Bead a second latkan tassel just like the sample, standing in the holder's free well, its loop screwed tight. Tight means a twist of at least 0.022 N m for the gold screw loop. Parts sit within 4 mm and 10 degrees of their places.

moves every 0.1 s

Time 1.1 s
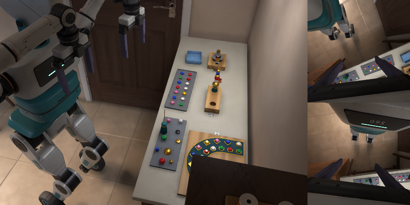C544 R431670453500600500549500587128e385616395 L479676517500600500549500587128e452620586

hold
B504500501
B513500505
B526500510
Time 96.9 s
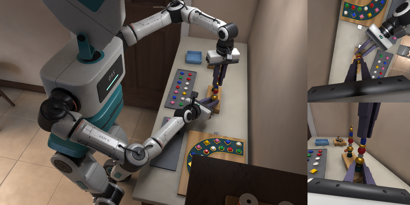C544 R575735497565531569573500431023e484706393 L573709494500600500401500484014e528650553

L500500500500522500500
L500500500500544500500
L500500500500551500500
L500500500500552500500e501502500
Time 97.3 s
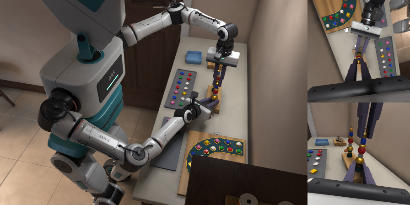C544 R575735497565531569573500431023e484706393 L573709494500600500407500536014e528652554

L500500500500552500500
L500500500500552500500
L500501500500552500500e500502500
L500500500500552500500
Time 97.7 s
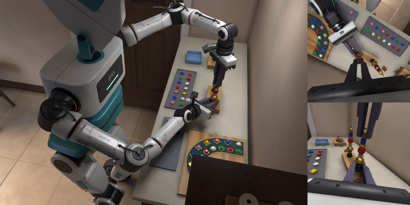C544 R575735497565531569573500431023e484706393 L573709495500600500470500595014e528652554

L500500500500552500500
L500500500500552500500
L500500500500552500500e501501499
L500500500500552500500
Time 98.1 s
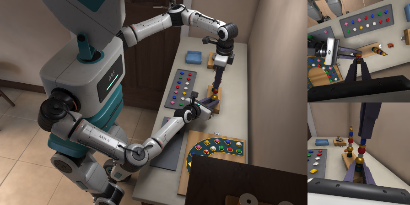C544 R575735497565531569573500431023e484706393 L573709495500600500547500588014e529654554

L500500500500552500500
L500500500500552500500e501502499
L500500500500552500500
L500500500500552499500
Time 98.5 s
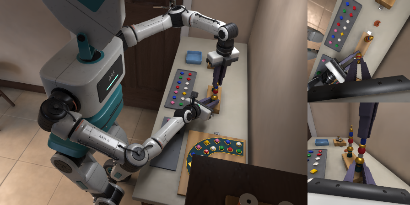C544 R575735497565531569573500431023e484706393 L573709495500600500596500528014e529655554

L500500500500552499500e500501501
L500500500500552500500
L500500500500552500500
L500500500500552500500e501502499
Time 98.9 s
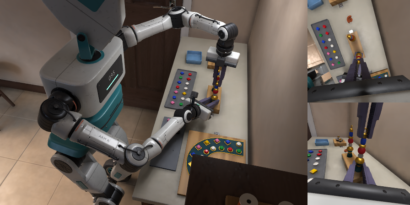C544 R575735497565531569573500431023e484706393 L573709495500600500587500450014e529657554

L500500500500552500500
L500500499500552500500
L500500500500552500500e500500500
L500500500500552500500
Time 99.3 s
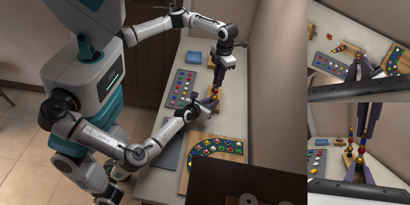C544 R575735497565531569573500431023e484706393 L573709494500600500525500403014e530657553

L500500500500552500500
L500500500500552500500
L500500500500552500500e500500500
L500500500500549500500
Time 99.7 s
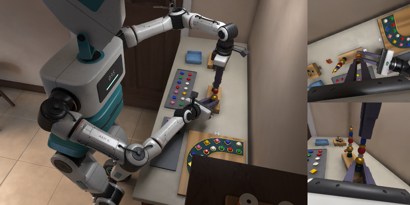C544 R575735497565531569573500431023e484706393 L573709495500600500449500414014e530658553

L500500500500530500500
L500501500500510500500
L500500500500502500500
hold
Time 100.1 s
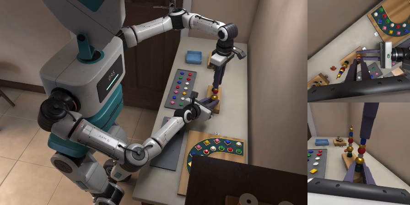C544 R575735497565531569573500431023e484706393 L573709494500600500435500424014e530658553

hold
R500500500500500500523 L500500500500500500522
hold
hold
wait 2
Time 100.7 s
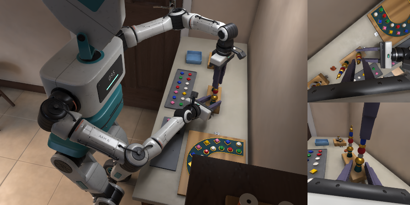C544 R575735497565531569573500431046e484706393 L573709494500600500435500424036e530658553

hold
hold
hold
R494497493 L500489500
R486493486 L499476500
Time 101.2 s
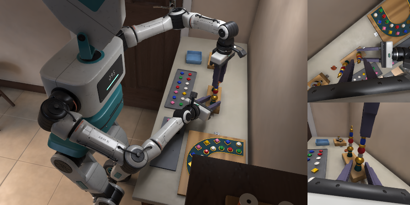C544 R574734495565531569573500431046e483706391 L574706495500600500435500424036e530658553

R478489478 L496463499
R474484473 L494457499e497478493
R473481471 L492464499e495477496
R474480474 L491476498e495481498
